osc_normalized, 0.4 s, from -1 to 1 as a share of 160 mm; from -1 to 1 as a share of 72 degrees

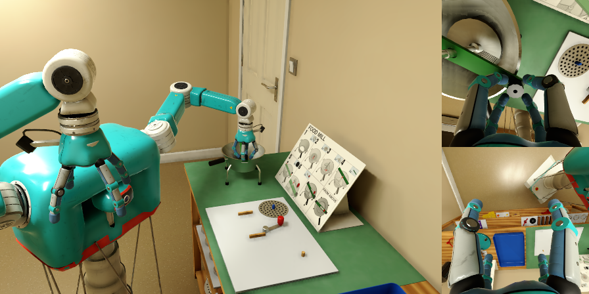R 411 -236 496, 0 0 -100, 0 100 0, 126, tips 0 -73 123, 72 0 123, 0 72 123, -72 0 123. L 196 628 163, 0 0 -100, 93 37 0, 37, tips 0 25 123, 25 0 123, 0 -25 123, -25 0 123. Base. Camera 892 -527 830, -53 74 -42, 82 58 0

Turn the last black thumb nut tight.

[0.000, 0.000, 0.000, 0.000, 0.000, 0.000, -1.00, 0.000, 0.000, 0.000, 0.000, 0.000, 0.000, 0.000, 0.000, 0.000, 0.000, 0.000, 0.000, -0.002, -0.001, -0.002, -0.001, -0.001, 0.687, 0.42, 0.000, 0.000, 0.000, 0.000, 0.000, 0.000, 0.000, 0.000, 0.000, 0.000, 0.000, 0.000, 0.000, 0.000, 0.000]
